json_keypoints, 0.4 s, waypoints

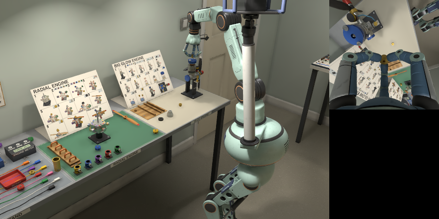R 420 -319 1114, 1 -1 -100, -20 98 -1, 14, tips 0 -15 132, 14 7 132, -12 8 132. Base. Camera -341 1642 1871, 38 -79 -48, -90 -44 2
{"arm": {"points": [418.6, -317.4, 1233.8, 423.8, -335.5, 1114.0, 416.8, -302.2, 1113.5], "thumb": [0.0, -15.2, 131.8], "index": [13.7, 7.3, 132.3], "middle": [-12.1, 7.6, 132.0]}, "base": [0.0, 0.0, 0.000]}

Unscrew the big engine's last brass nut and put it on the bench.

{"arm": {"points": [410.3, -272.1, 1154.3, 408.2, -289.3, 1034.4, 414.5, -257.6, 1034.1], "thumb": [0.0, 6.8, 112.5], "index": [-14.3, -12.0, 99.0], "middle": [16.9, -6.9, 98.1]}, "base": [0.1, 0.0, 0.000]}
